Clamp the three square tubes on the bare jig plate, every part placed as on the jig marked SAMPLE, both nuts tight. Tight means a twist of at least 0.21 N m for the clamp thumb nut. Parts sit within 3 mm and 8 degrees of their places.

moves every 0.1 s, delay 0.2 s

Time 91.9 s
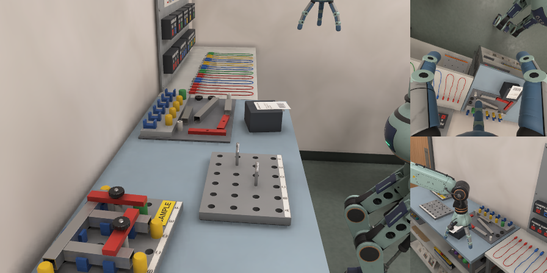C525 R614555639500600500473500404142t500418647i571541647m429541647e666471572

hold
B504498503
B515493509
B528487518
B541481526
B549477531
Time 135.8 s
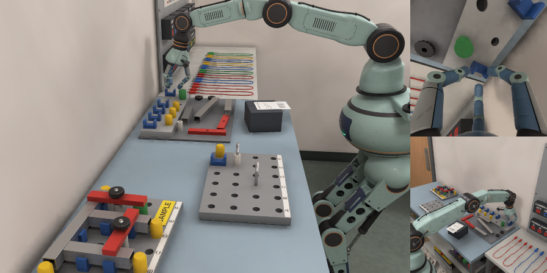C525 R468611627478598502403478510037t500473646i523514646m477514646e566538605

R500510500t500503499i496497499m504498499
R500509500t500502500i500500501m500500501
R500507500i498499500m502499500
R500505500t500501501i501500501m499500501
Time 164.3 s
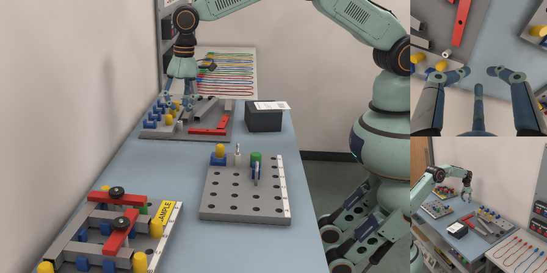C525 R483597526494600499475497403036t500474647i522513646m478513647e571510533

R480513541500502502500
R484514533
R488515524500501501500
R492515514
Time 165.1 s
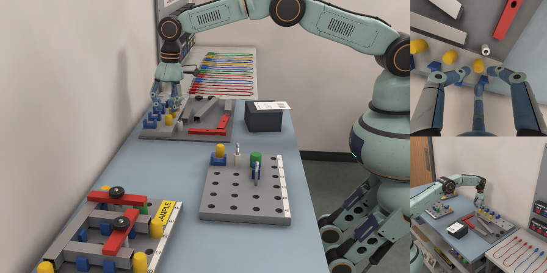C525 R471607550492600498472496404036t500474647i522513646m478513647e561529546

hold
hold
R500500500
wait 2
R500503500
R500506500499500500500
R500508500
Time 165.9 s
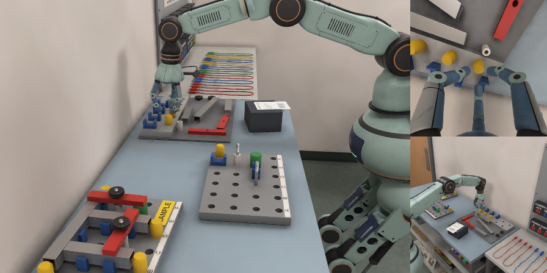C525 R471608550492600498472496404036t500474647i522513646m478513647e561529546

R500509500
R500511500
R500512500
R500510500
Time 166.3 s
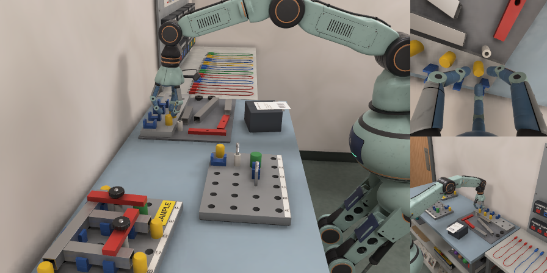C525 R471611550492600497472495404036t500474647i522513646m478513647e560530546

R500507500
R500505500
R500503500
hold
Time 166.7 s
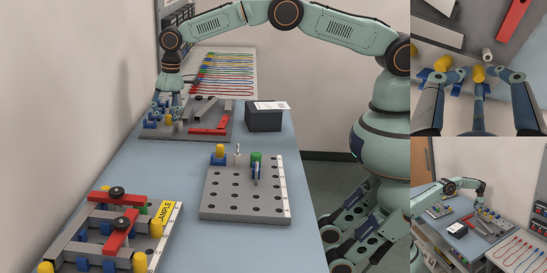C525 R471615550492600497472495404036t500474647i522513646m478513647e560532546

hold
Rt500505500i496497500m504497500
hold
Rt500505500i496498500m504498500
Rt500505500i496498500m505498500
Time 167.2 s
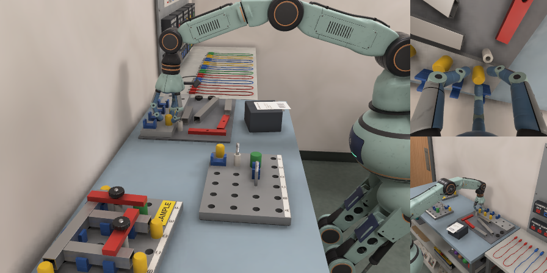C525 R471616550492600497472495404034t500475647i521512647m478512647e560532546

Rt500505500i496498500m505498500
Rt500505500i496498500m505497500
Rt500503498i497498498m504498498
Rt500509496i490494495m511493494
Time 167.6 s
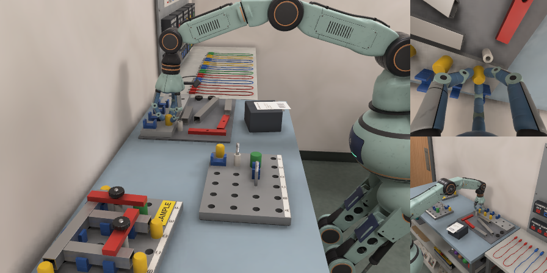C525 R471616550492600497472495404023t500481647i517510647m483510647e560532546

Rt500514493i483490490m517490489
Rt500516492i481489488m519488488
Ri481490489m518489489
R500498500t500510495i487493493m512492493
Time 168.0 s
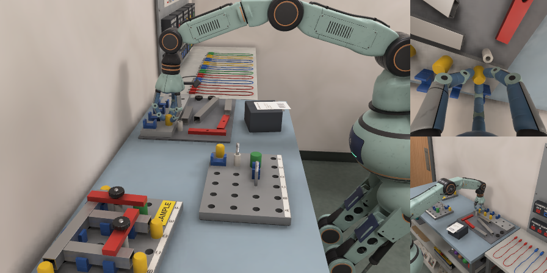C525 R471616550492600497472495404020t500482647i516509646m485509647e560532546

R500495500
R500491500
R500487500
R501483497
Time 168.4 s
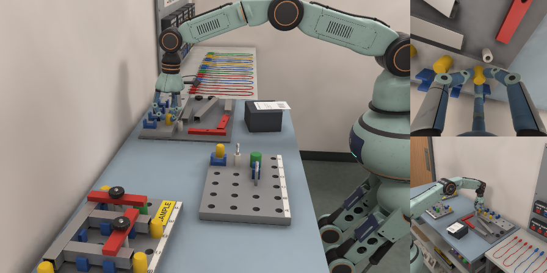C525 R471615550492600497472495404019t500483646i516509646m485509646e560532546

R502480492
R505480481500498499500
R508480470500496499500
R512483461500495500500
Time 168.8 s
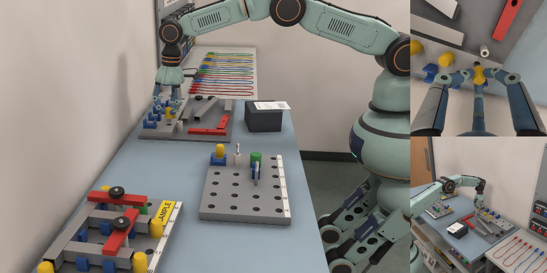C525 R471608549492600497472495404020t500483646i516509646m485509646e561528545

R514485454500494500500
R515488450500493500500t500511495i486493493m514492493
R514491450500493500500i487493493m513493493
R514493450500494499500
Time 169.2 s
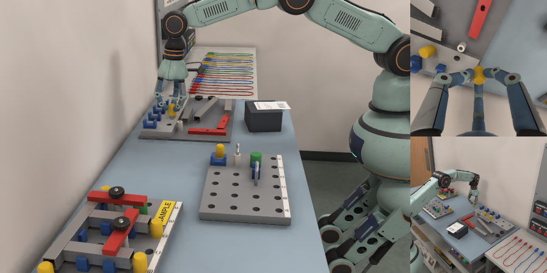C525 R476600532492600497479495402019t500483646i516509646m485509646e565519537

R514494448500494499500
R514496449500493500500
R515497448499493500500
R515498449499494500500
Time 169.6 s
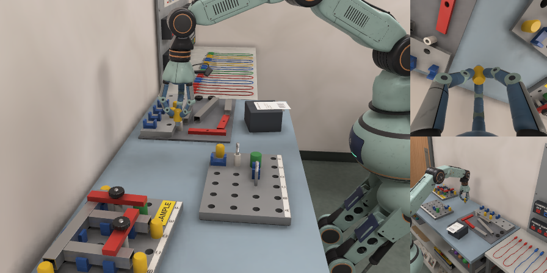C525 R482597510493600497489496401019t500483646i516509646m485509646e569514528

R515498448500493500500
R515499449500493500500
R514501449499494500500
R514503450499494500500
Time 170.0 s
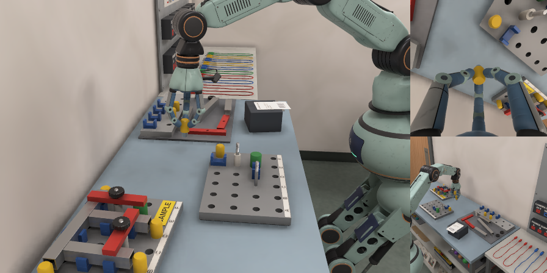C525 R488596487493600496499496400019t500483646i516509646m485509646e572513517

R515504449500493500500
R515504449500493500500
R515506449500494500500
R514508449499494500500
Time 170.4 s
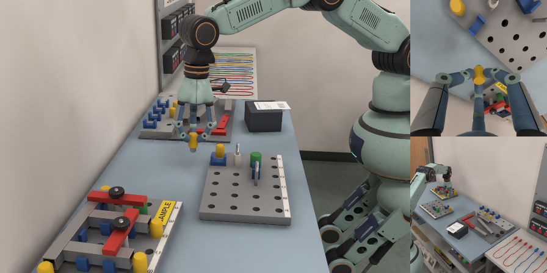C525 R494597465493600495509496400019t500483646i516509646m485509646e574516507

R514511451499493500500
R512514456499494500500
R510515464500495500500
R507515475500497500500
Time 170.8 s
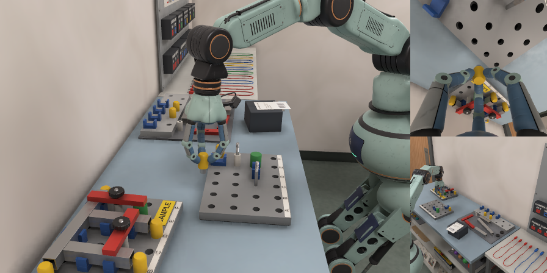C525 R500601443494600494518495402019t500483646i516509646m485509646e575524495

R505514484499498500500
R502511492
R500508497
hold
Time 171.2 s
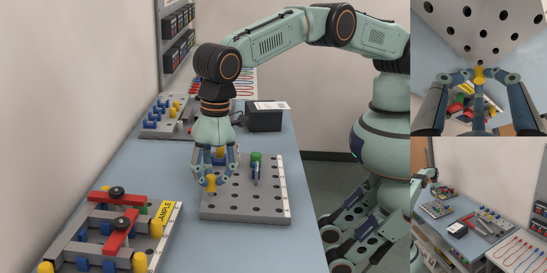C525 R504607431495600494524495403019t500483646i516509646m485509646e576534488

R500502500
hold
hold
hold
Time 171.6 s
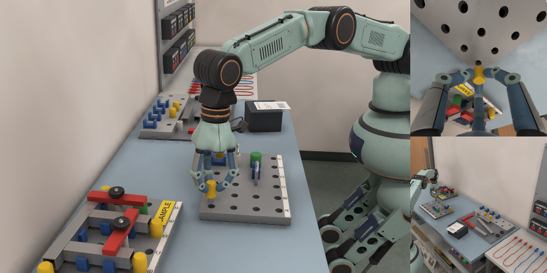C525 R504609430495600493524495403019t500483646i516509646m485509646e576535487

R501503501501500499500
R501506501502500499500
R501507501
R500506500
R500506500
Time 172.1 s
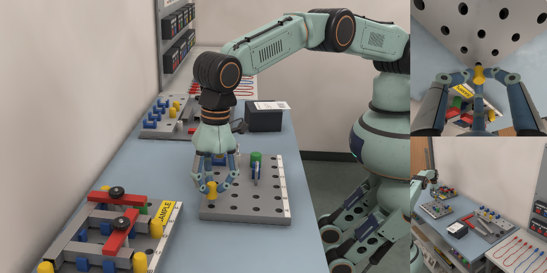C525 R504611431496600495524496403019t500483646i516509646m485509646e575537487

R500507500i486494493
R500508500
R500509500
R500508500
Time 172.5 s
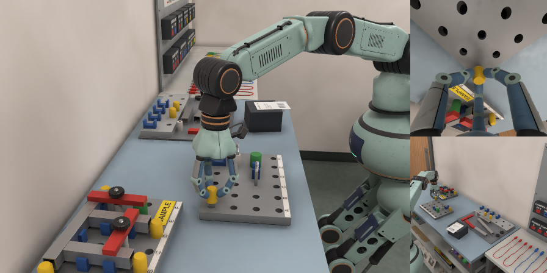C525 R504614431495600495524496403019t500483646i516509646m485509646e575538486

R500505500
R500502501
hold
R500501500
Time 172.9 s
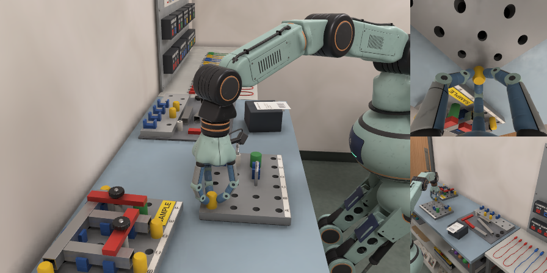C525 R504617431495600495524496403020t500483646i515509646m484509646e575539486

hold
Rt500508496i490494495m510494495
Rt500503499i497498499m503498499
Rt500499500i501501500m499501500
Rt500497500i503502500m497502500
Rt500495500i504503500m496502500
Rt500492500i506503500m494503500
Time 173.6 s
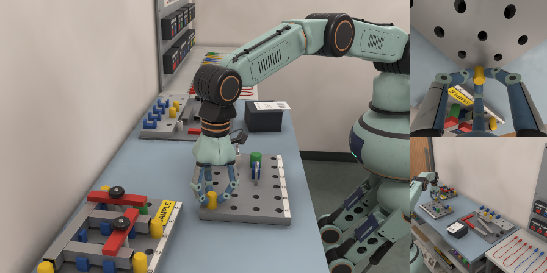C525 R504617431495600495524496403023t500482647i517510646m483510647e575539486

Rt500494500i504502500m496502500
Rt500497500m498501500
R500499500
R500496500
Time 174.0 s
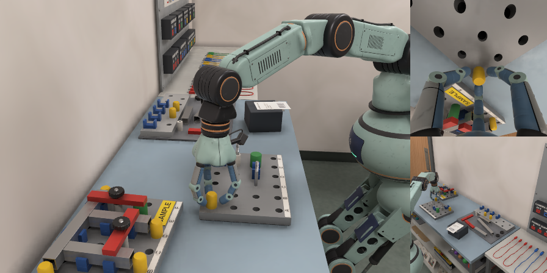C525 R504617431495600495524496403035t500474646i522513646m478513646e575539486

R499492501
R498487506
R497483513501499499500
R495482524
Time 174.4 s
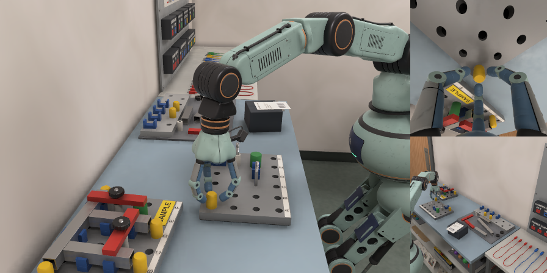C525 R504615431495600495524496403036t500474646i522513646m478513646e575539487

R492482533500499500500
R490483542500498500500
R488485549
R488488551501498499500
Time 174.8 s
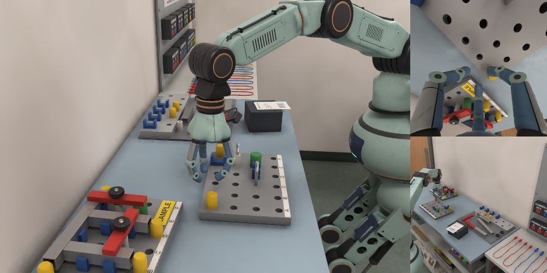C525 R501607443496600495525497403036t500474646i522513646m478513646e574529492

R488490552
R487492551501498499500
R487493551
R487495552501498500500
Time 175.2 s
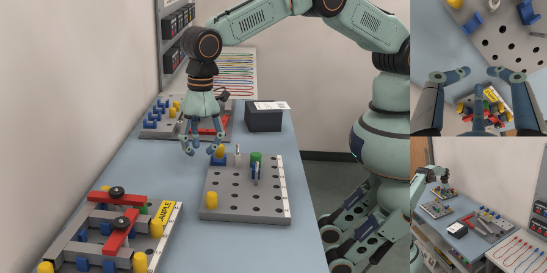C525 R496602465497600496528497404036t500474646i522513646m478513646e573518505

R488496553501498500500
R488497552501498499500
R487497552501498499500
R488498551
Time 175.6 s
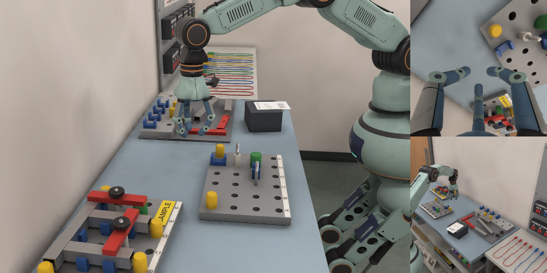C525 R491600488498600497531498405036t500474646i522513646m478513646e572514516

R488498551501499500500
R487499552502498500500
R487501552501498500500
R487502553501498499500
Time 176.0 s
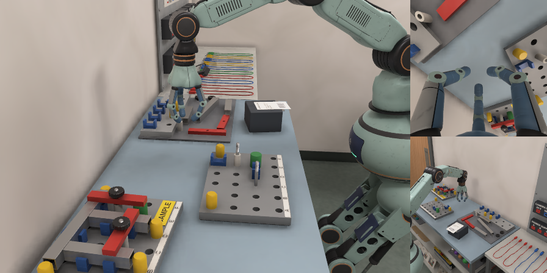C525 R486599511498600497533498406036t500474646i522513646m478513646e570513526

R488502552501498499500
R487503552501498500500
R487505551501498500500
R487506552
